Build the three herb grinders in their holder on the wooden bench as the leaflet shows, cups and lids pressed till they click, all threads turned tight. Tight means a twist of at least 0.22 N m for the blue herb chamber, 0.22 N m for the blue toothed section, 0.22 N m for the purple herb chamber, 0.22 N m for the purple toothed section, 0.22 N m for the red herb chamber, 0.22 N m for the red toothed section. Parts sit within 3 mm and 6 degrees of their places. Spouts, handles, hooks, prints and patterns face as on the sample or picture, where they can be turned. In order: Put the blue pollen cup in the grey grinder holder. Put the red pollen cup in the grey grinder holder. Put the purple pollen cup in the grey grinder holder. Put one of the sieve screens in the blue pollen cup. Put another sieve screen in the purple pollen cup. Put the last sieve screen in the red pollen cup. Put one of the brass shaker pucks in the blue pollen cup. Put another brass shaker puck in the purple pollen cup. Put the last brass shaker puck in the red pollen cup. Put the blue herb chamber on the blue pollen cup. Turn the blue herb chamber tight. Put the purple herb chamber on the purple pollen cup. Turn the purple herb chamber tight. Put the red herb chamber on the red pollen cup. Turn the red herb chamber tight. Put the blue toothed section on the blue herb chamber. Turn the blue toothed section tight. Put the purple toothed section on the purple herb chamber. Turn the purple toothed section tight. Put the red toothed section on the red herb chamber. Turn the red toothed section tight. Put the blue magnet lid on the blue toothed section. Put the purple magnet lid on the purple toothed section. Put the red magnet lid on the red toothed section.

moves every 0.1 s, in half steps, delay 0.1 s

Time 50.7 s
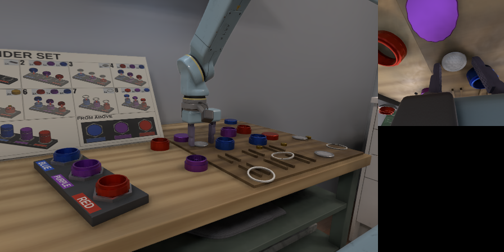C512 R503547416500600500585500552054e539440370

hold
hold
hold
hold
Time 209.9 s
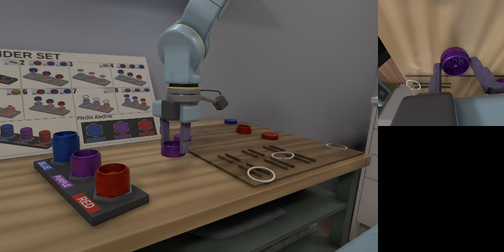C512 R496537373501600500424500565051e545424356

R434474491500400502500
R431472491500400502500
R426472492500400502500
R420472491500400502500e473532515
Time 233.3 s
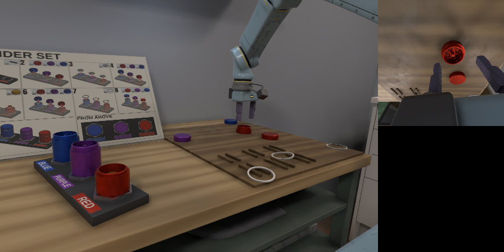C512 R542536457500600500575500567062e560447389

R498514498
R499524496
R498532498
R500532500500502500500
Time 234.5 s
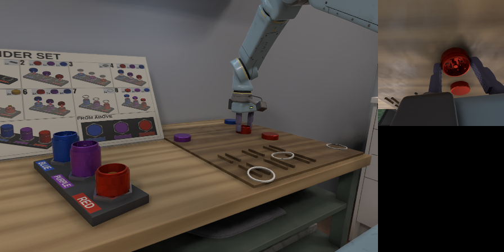C512 R542546457500600500575500566051e559451391

R500500500500500500490
R500500500500500500490
hold
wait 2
R499478496500498500500e494486489
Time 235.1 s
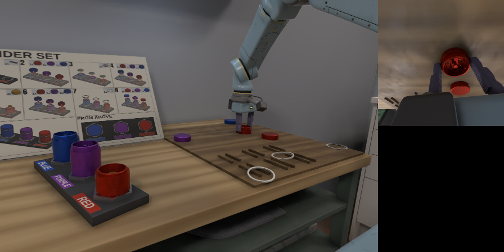C512 R542546457500600500575500566051e559451391

R494456487500490500500
R477454453502460500500
R462468415500430500500
R450476392500412500500
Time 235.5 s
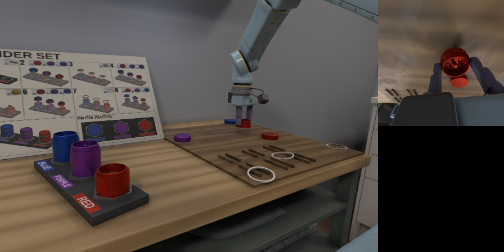C512 R540539453500600500566500575051e559445387

R450484390500406500500
R450490390500402500500
R449492394500404500500
R449490396500402500500
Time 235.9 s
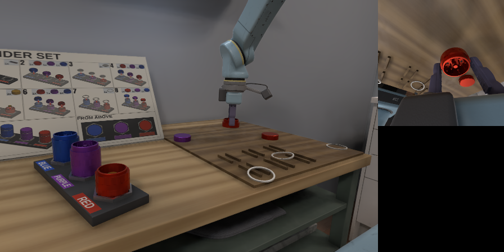C512 R530535429500600500502500600051e560431376

R448490400500402500500
R447490404500404500500
R446492410500406500500
R443492414500404502500
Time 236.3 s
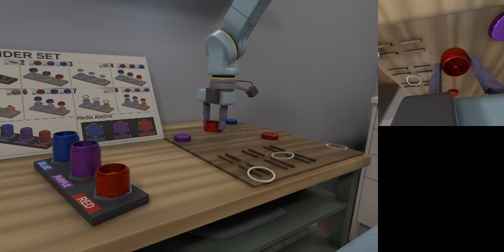C512 R519534407500600501434500575051e560425368

R439490415500404502500
R435490416500404500500e479494480
R433492416500404500500e473500481
R429492417500404500500e472504486
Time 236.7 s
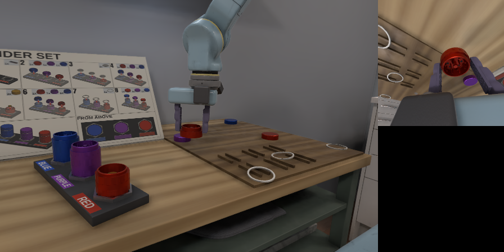C512 R506532389500600501401500512051e557422363

R425492416500404502500e469510490
R421490415498406502500
R419490413500406500500
R417492413500406500500
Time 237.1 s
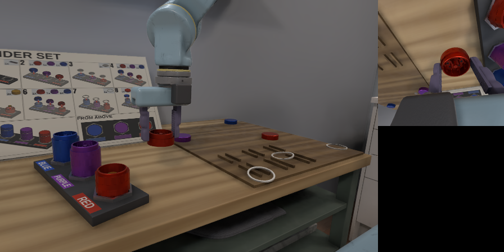C512 R490530370500600500418500443051e550424361

R422494418500412502500
R439494435500432502500
R458496453500456500500
R478498477500478500500
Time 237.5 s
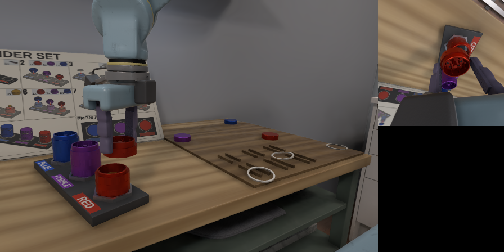C512 R474528353500600500468500405051e540429359

hold
hold
hold
R503510505
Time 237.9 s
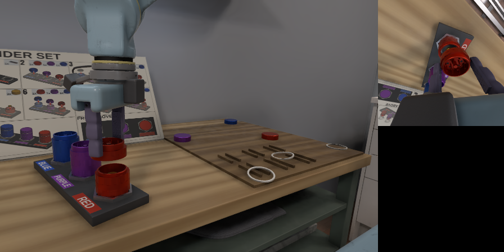C512 R471528350500600501477500403051e538431358

R505520507
R503522507
R502516502
R502514500
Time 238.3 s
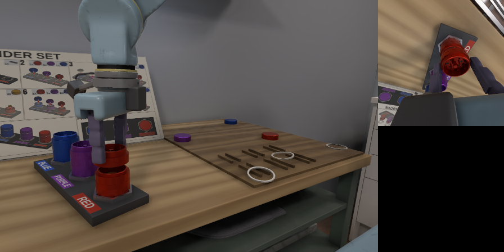C512 R472532351500600500477500403051e537432359

R500516500
R500510500
hold
hold
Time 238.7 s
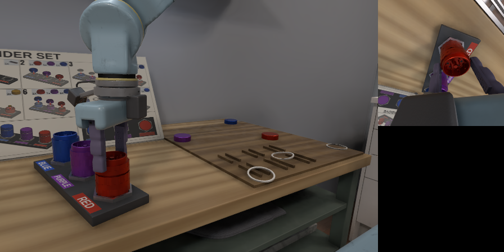C512 R472534351500600501477501403051e536433360

R506500499500526500500
R511502496500554500500
R516502493498580498500
R517502487498598498500
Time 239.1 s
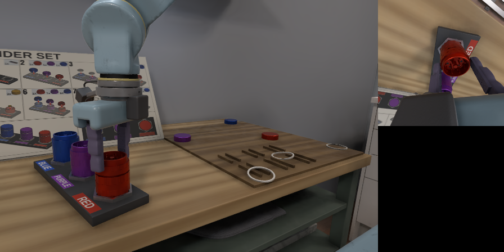C512 R473534350500600501459501409051e536432358

R514502482500606498500
R510504478500608498500
R507504477500608500500
R501504474500612498500
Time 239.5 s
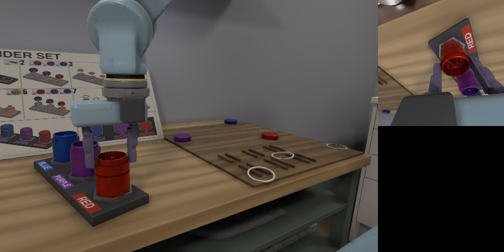C512 R477534347500600501407500462051e536427350

R495504475498612498500
R490504476498614500500
R484506477500614498500e474498444
R479506480498616498500e470502443
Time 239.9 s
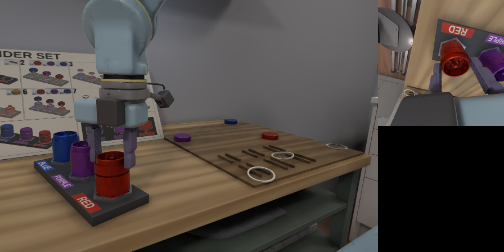C512 R477534342500600500410500544051e533424339

R474506485498616498500e471508450
R471506490498616498500
R470506496498614500500
R469506502498614500500
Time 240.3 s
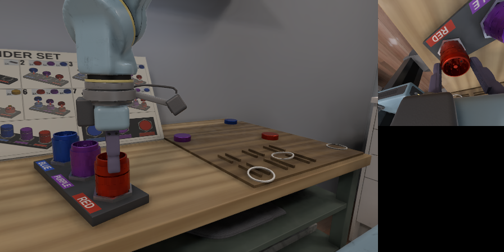C512 R473534338500600501476499597051e528425327

R470508508500614500500
R473508513500614502500
R476508520500614502500
R479508524500614500500
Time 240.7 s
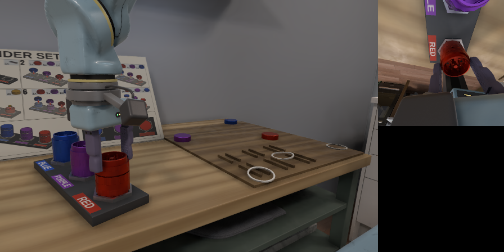C512 R467534339501600501559499581051e522428319

R485508526502614502500
R490508529502614502500
R496508530502614500500
R503508529502614500500
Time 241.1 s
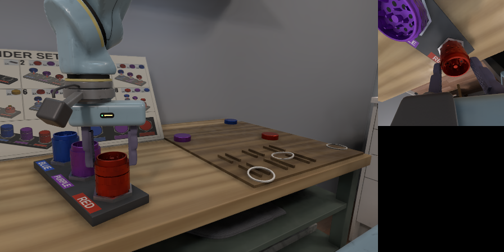C512 R464534343501600500600499507051e518432312

R509508528502614500500
R513508525502614500500
R519508520504614501500e482524456
R521508516504614499500
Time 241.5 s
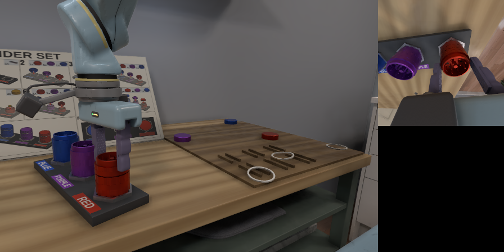C512 R466534348500600499570499429051e515436306

R524508511502616498500
R527508505504616501500
R527508499504616499500
R525508495502614498500
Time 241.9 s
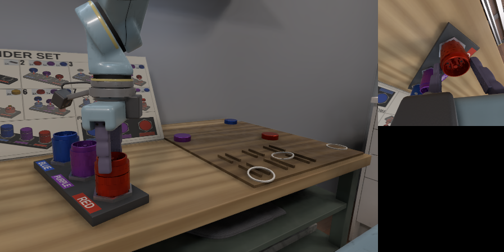C512 R471534350500600499492499400051e512440297

R520508490502602498500
R514508489503584496500
R510508492502556498500
R503508496502524498500
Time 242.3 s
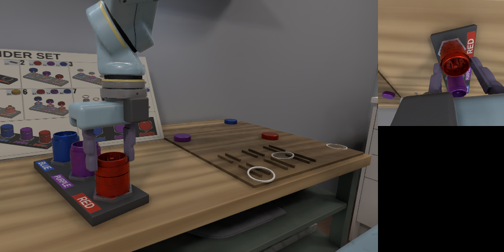C512 R475534348500600499426499433051e510446287

hold
hold
R504504503502500498512
R505500505502496498500
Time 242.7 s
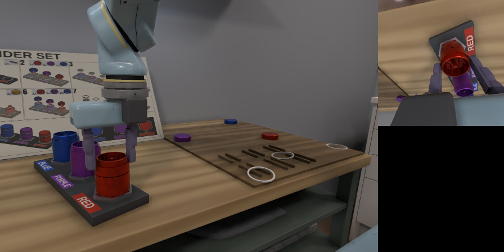C512 R475534347499600499419499441051e510447285

R502500509500474498500
R493500513500448498500
R485500515500422498500
R477500512500402500500
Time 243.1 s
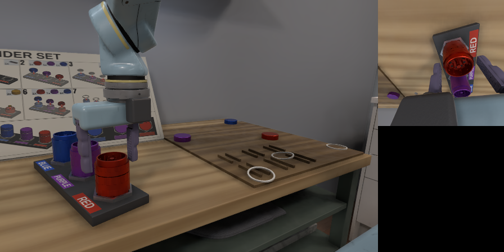C512 R475534349500600500432500427063e510445288

R474500509498394500500
R472502507498390500500
R472502499498392500500
R471500492498394500500
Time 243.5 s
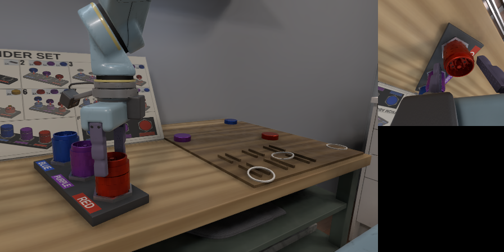C512 R470534351500600500502500400063e512440299

R474500487500392500500e506488530
R477502483500392500500
R482502478498392500500
R486502477498392500500
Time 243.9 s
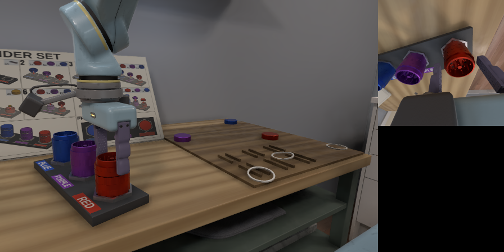C512 R465534349500600501574500433063e514437306

R491500472500394500500
R496500471500392500500
R503500472498392500500
R509500473498394500500
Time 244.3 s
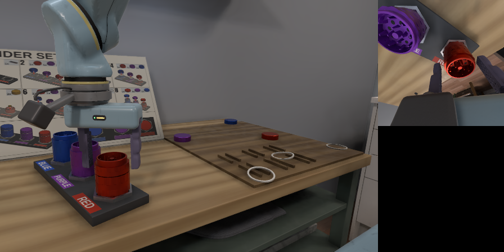C512 R463535343500600501600500509063e517433313

R513500474500392502500
R519500477500394502500
R524500482500392500500
R525500487500394500500
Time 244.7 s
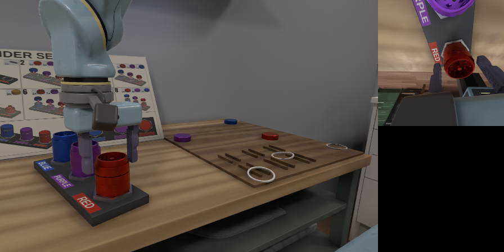C512 R466535338500600500563500578063e522429319

R523500496500412500500
R520500502500430500500e514492521
R509502504500462500500e506498509
R504500503500488500460
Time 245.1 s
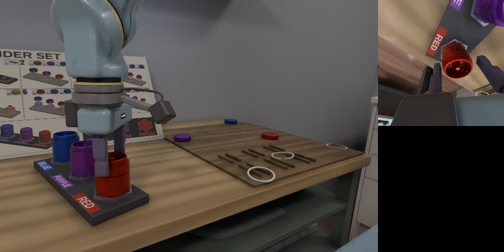C512 R470535337500600500500500600063e526426325

R499500504500500500460
R499500504500502500460
R500500502500500500460
R500500502500500500490
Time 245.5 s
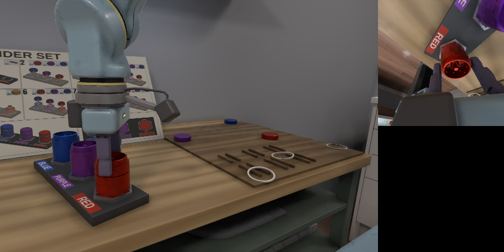C512 R471535338500600500495500600051e526426326

R500500500500500500490
R500500500500500500490
hold
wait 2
R494500501500526500500
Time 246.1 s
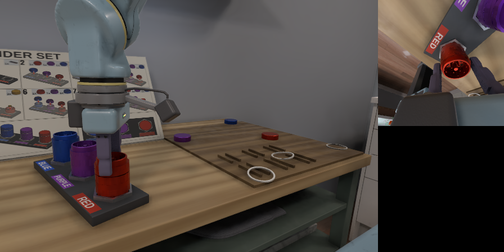C512 R471535338500600500495500600050e526426326

R487502502500554500500
R483502505500580500500
R480502508500598500500
R479502512500608498500
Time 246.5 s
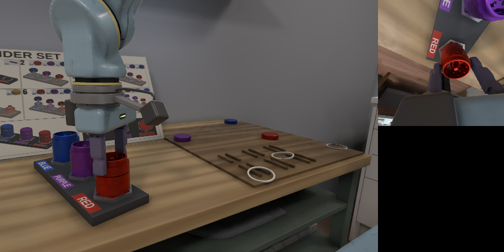C512 R469535338500600500531500595050e524427323

R482502517500612500500
R486502520500610500500
R492502521500608500500
R496502522500608500500
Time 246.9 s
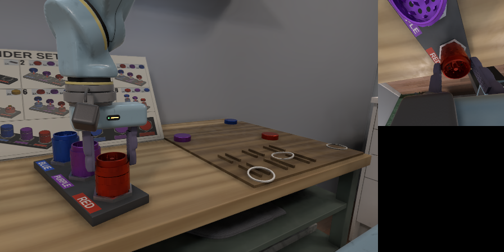C512 R465535341500600500591500542050e519431316

R500502522500610500500
R504502523500610500500
R508502520500610500500e481522464
R513504519500612500500
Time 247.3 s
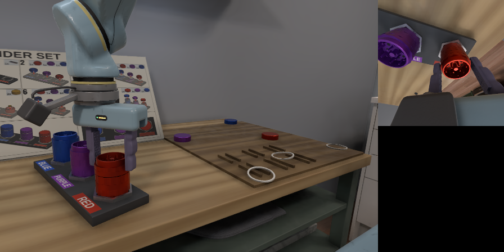C512 R465535346500600500593500463050e516434310

R515504515500610500500
R518504512500610500500
R519504508500608500500
R520504504500610500500
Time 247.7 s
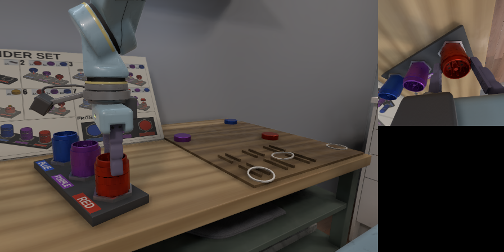C512 R469535350500600500536500407050e513438302

R520504500500606500500
R515502497502582500500
R509502498500554500500
R504502499500540500500
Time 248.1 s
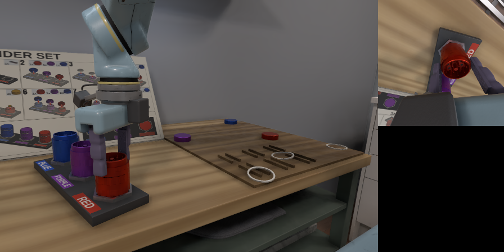C512 R473535349500600500465500407050e511442293

R504502499502538500500
R504502499500538500500
R502502498500536500500
R503502496502536500500
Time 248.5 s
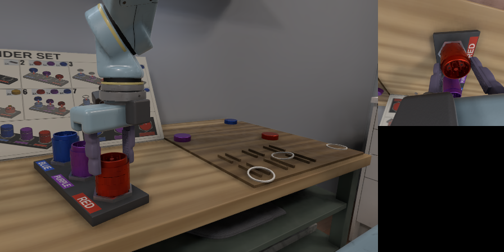C512 R475535348500600499439500420050e510445289

R503502496502538500500
R503502496500538500500
R502502498500536500500
R503502496502538500500
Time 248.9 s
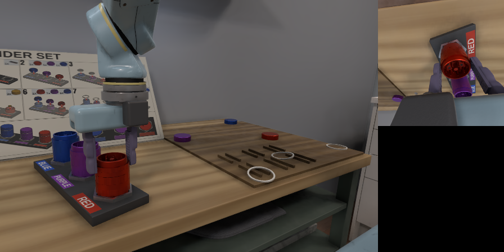C512 R476535347500600499420500440050e510447285

R501502496502540500500
R501502494502550500500e490534469
R502502492502556500500e486552458
R501502496502538500500e488546467
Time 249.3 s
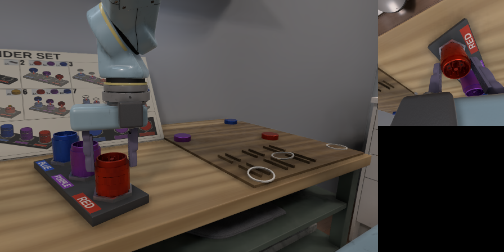C512 R477535345500600499406500467050e509452280

hold
hold
R504502503502500500512e497510493
R507500503502496500500e498512489
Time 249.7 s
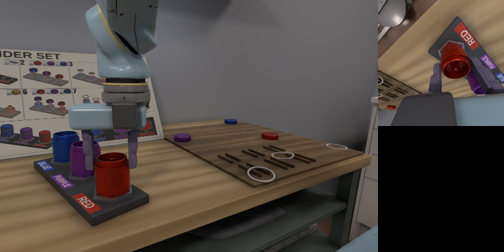C512 R477535344500600499401500483050e507457276

R509500508500474498500e496508499
R502502513500448498500
R494502519500424500500
R488500522498408500500
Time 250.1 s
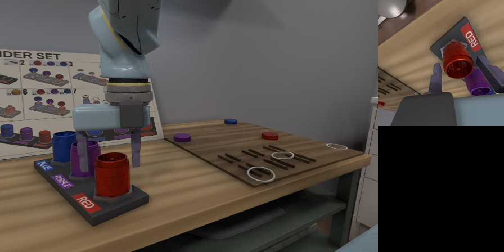C512 R477535345500600500407500465063e507458276

R482500521498396500500e510446563
R476500518500390500500
R473498513500388500500
R470500506498386500500
